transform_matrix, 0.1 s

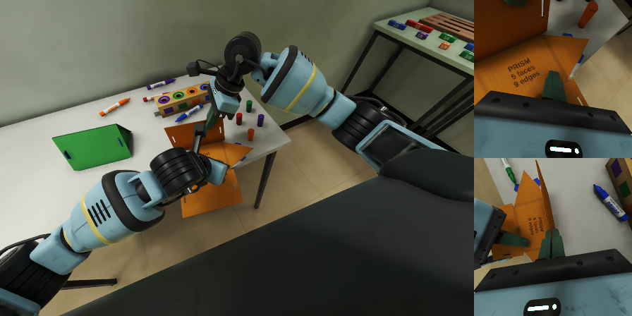R 563 -87 90, 5 47 -88, 99 -12 0, 1. L 470 -78 18, 41 -46 -79, -73 -68 1, 0. Base. Camera 199 -26 469, 50 -20 -84, -38 -93 0
right matrix: 0.104 0.993 0.054 0.563 0.875 -0.117 0.470 -0.087 0.473 -0.001 -0.881 0.090; gripper: 0.001
left matrix: 0.542 -0.732 0.413 0.470 -0.572 -0.682 -0.456 -0.078 0.615 0.011 -0.788 0.018; gripper: 0.000
base: 0.000 0.000 0.000

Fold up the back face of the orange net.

right matrix: 0.104 0.993 0.052 0.564 0.874 -0.116 0.471 -0.088 0.474 -0.004 -0.881 0.090; gripper: 0.000
left matrix: 0.534 -0.745 0.399 0.476 -0.597 -0.667 -0.446 -0.063 0.598 0.000 -0.801 0.034
